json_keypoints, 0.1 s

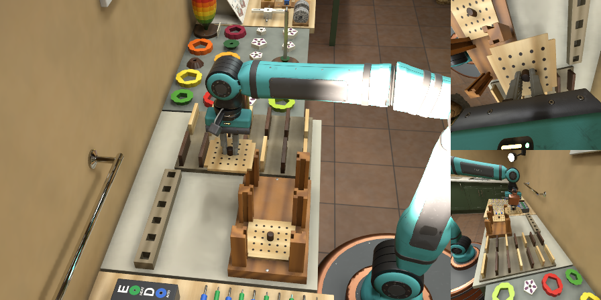R 474 -251 1006, 0 0 -100, 91 -41 0, 16. Camera 723 760 1928, -17 -73 -66, -96 27 -5
{"arm": {"points": [473.9, -250.4, 1125.9, 457.4, -243.1, 1005.8, 490.6, -258.2, 1005.9]}}

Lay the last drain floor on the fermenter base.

{"arm": {"points": [413.0, -214.7, 1123.5, 403.4, -210.5, 1003.6, 422.1, -219.0, 1003.5]}}
